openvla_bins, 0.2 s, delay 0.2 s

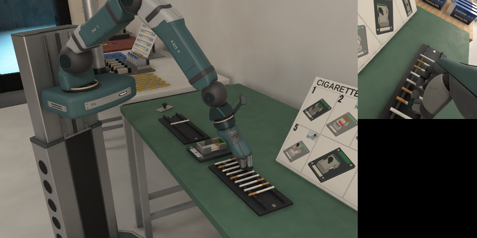R 193 133 1057, 18 65 74, 36 65 -67, 5, tips 17 33 106, 18 61 108, 6 44 74. Base. Camera 590, -6 -92 -38

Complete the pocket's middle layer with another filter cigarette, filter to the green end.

139 139 103 120 126 125 11 128 128 128 128 128 128 128 128 128 128 128 128
